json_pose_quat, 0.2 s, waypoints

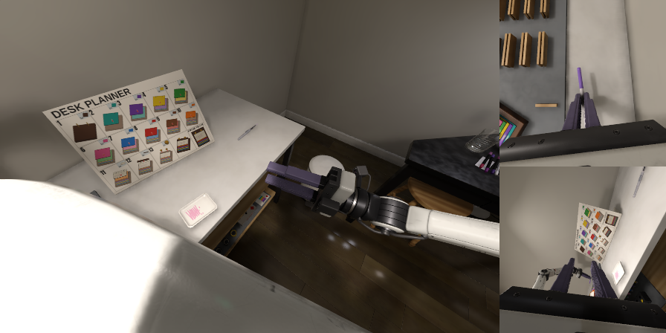R 390 83 1000, 0 100 0, 0 0 -100, 40. L -38 785 850, -34 4 -94, 13 99 -1, 8. Base. Head 24 52. Camera 139 31 1344, 57 25 -78, 41 -91 0
{"right": {"position": [0.390, 0.083, 1.000], "rotation": [0.706, -0.708, -0.001, 0.000], "gripper": 0.040}, "left": {"position": [-0.038, 0.785, 0.850], "rotation": [0.172, -0.063, -0.983, -0.007], "gripper": 0.008}, "base": [0.000, 0.000, 0.000], "head": [0.420, 0.900]}

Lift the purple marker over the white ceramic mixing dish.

{"left": {"position": [-0.037, 0.759, 0.873], "rotation": [0.145, -0.200, -0.969, -0.008], "gripper": 0.000}}
